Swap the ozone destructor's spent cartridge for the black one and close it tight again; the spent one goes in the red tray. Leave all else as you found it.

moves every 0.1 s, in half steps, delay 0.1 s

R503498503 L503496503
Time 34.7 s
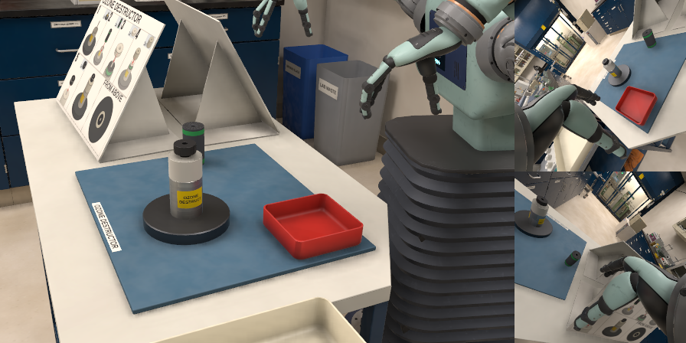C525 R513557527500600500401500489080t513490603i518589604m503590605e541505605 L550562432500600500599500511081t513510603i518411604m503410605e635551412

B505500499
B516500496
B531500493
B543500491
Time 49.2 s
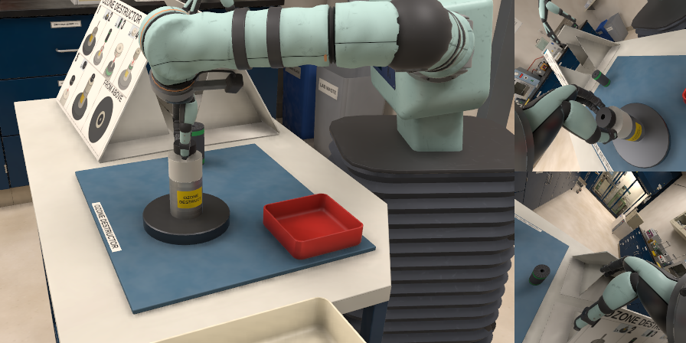C525 R478557530500600500400500494080t513490603i518589604m503590605e509505606 L474584447500600500505500400040t512488605i518434606m503435605e546533418

L503496503499606499500m500499500
L504494504499606499500
L503494505497606500500
L502496504497606500500
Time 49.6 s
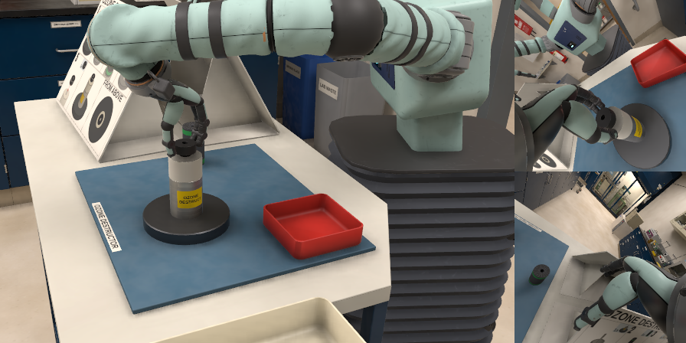C525 R478557530500600500400500494080t513490603i518589604m503590605e510505606 L473584447500600501425500434041t513488605i518434606m503434605e526532433

L503496503497606500500
L504494501497606500500
L504494501497608500500
L504496501497608500500
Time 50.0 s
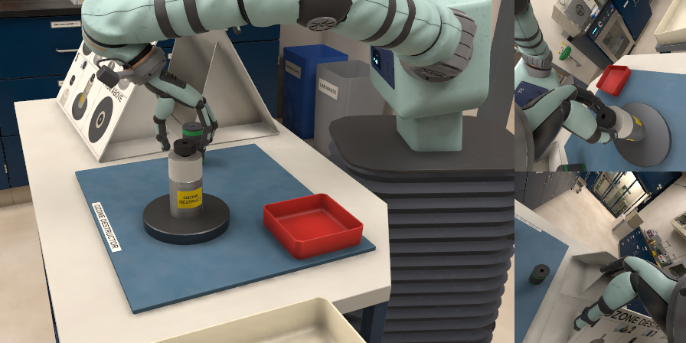C525 R478557530500600500400500494080t513490603i518589604m503590605e510505606 L473584447500600501400500509041t513487605i518434606m503434605e521524443

L504496501497606500500
L504496501497604500500
L503496503500604500500
L501496501500604500500
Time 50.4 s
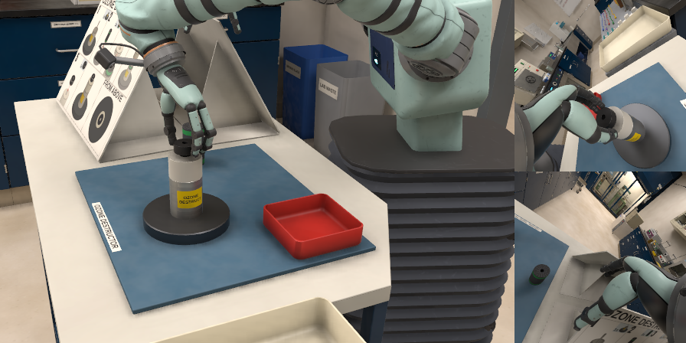C525 R478557530500600500400500494080t513490603i518589604m503590605e510505606 L474584447500600500431500572041t513487605i518434606m503434605e524518444

L501496501499604501500
L503496503500604500500
L504496501500604500500
L503496500501604501500
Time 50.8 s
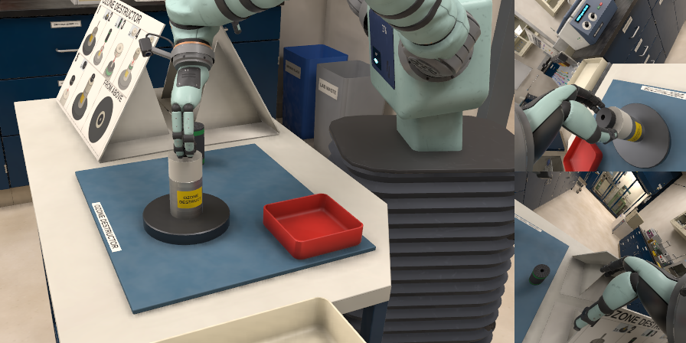C525 R478557530500600500400500494080t513490603i518589604m503590605e509505606 L474584447500600500514500599041t513487605i518434606m503434605e537513434

L501496501501604501500
L503496503500604500500
L504496501500604500500
L503496500503604500500
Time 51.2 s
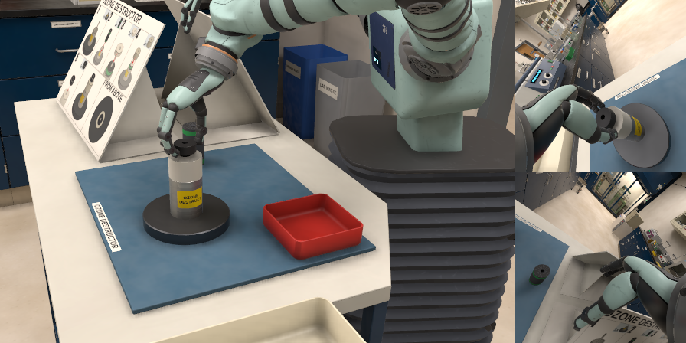C525 R478557530500600500400500494080t513490603i518589604m503590605e509505606 L474584447501600499575500566041t513487605i518434606m503434605e549516424

L500496500501596501500
L500496500501560501500
hold
hold
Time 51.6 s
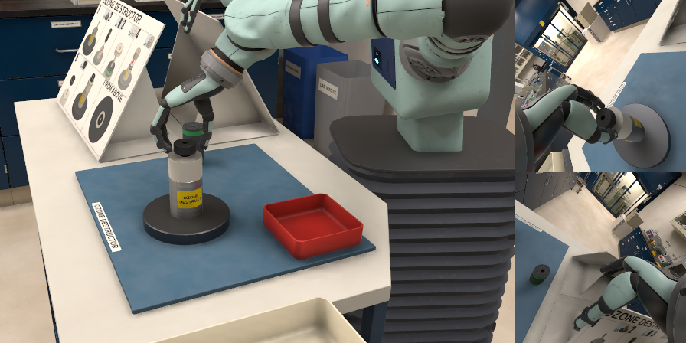C525 R478557530500600500400500494080t513490603i518589604m503590605e509505606 L474584447500600500599500515041t513487605i518434606m503434605e561523417

hold
Lt500497500i500503500m500503500
Lt500495500i500505500m500505500
Lt500495500i500506500m500505500
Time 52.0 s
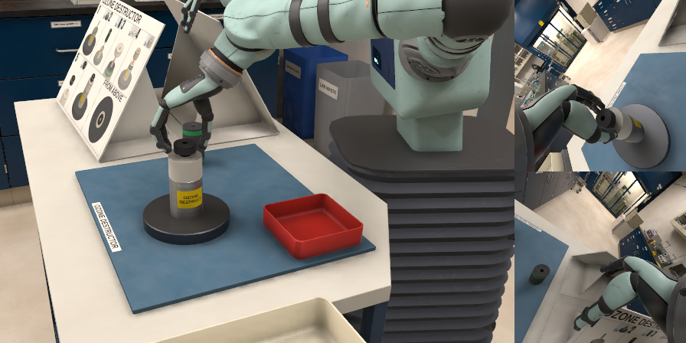C525 R478557530500600500400500494080t513490603i518589604m503590605e509505606 L474584447500600500599500515036t513485605i518436606m503436605e562523417

Lt500495500i500506500m500505500
Lt500496500i500506500m500505500
Lt500499500i500501500m500505500
Lt500495499i500505499m500501499
Lt501487497i499509497m500503498
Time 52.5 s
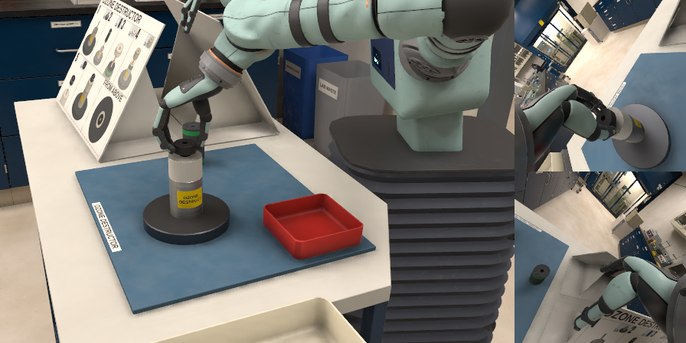C525 R478557530500600500400500494080t513490603i518589604m503590605e509505606 L474584447500600500599500516029t513482605i518440606m503441606e562523417

L504496501500494500500t501485496i499511497m500504498
L503496503500456500500e474480514
L503496503500414500500t501485496i499512497m500506499
L503496503499396501500t501483496i499514497
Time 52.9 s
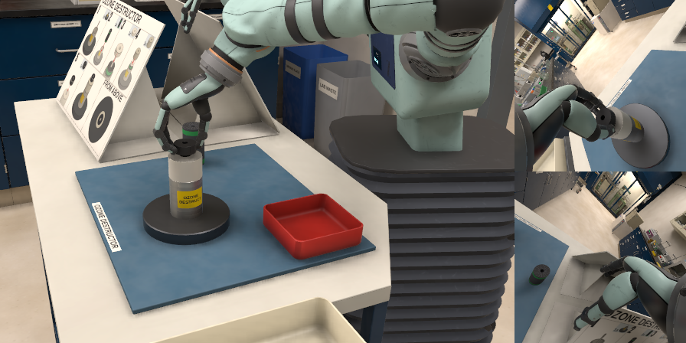C525 R478557530500600500400500494080t513490603i518589604m503590605e510505606 L474584447501600501593499538027t513480604i518441605m503441605e560522418

L503496503497394500500t502481495i499515496m501507498
L501496501499394499500i499516496e414466563
L504496501500392500500t502480494
L504496501500392500500i499515496
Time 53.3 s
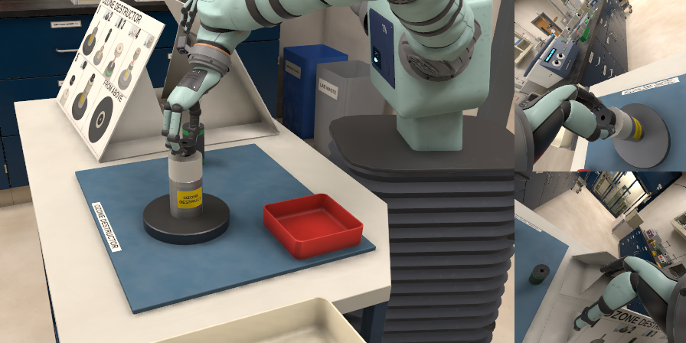C525 R478557530500600500400500494080t513490603i518589604m503590605e509505606 L474584447500600501527499596026t513480604i518441606m504442605e540513431

L503496503499394499500
L503496503499394499500
L504496501500394500500
L504496504500396500500
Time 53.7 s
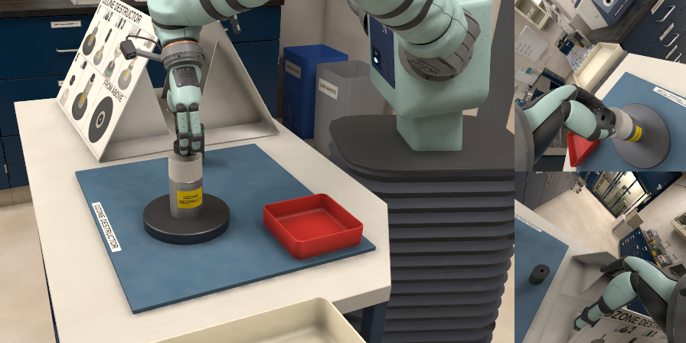C525 R478557530500600500400500494080t513490603i518589604m503590605e510505606 L474584447500600500448499585026t513481604i518442606m504442605e527515442

L504496504499396499500
L504496504500396500500
L503496503500396500500
L503496503500394500500
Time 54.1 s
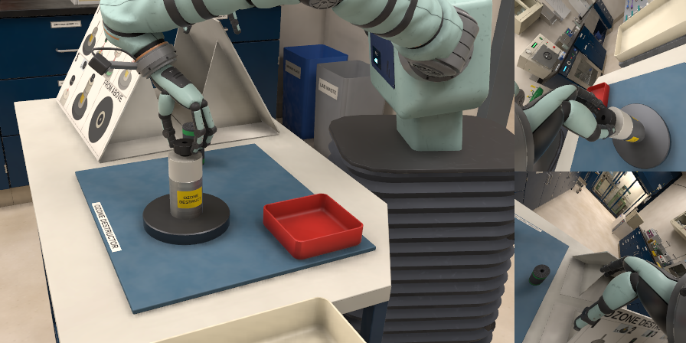C525 R478557530500600500400500494080t513490603i518589604m503590605e510505606 L474584447500600500405500531026t513480604i518441606m504442605e522519445

L504496504500396500500
L503496503500396500500
L503498503500394500500
L504498504499394501500
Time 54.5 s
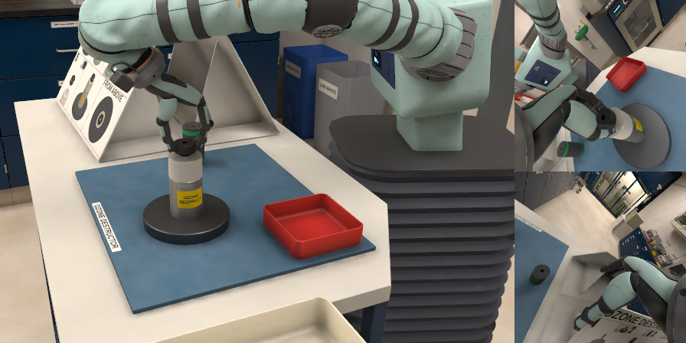C525 R478557530500600500400500494080t513490603i518589604m503590605e510505606 L474583447500600500417500444026t513480604i518441606m504442605e524530436

L503496503499394501500
L503496503500394500500
L503496503500394500500
L503496503500394500500
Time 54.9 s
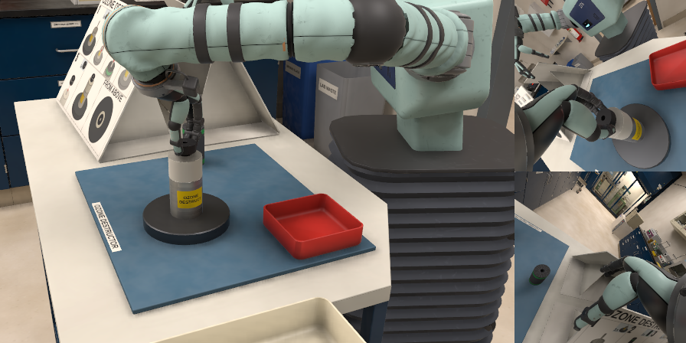C525 R478557530500600500400500494080t513490603i518589604m503590605e509505606 L474583447500600499473499404026t513481604i518441606m504442605e535533425

L503496503500392500500
L503498503500392500500
L503496503501400501500
L503496503500440503500
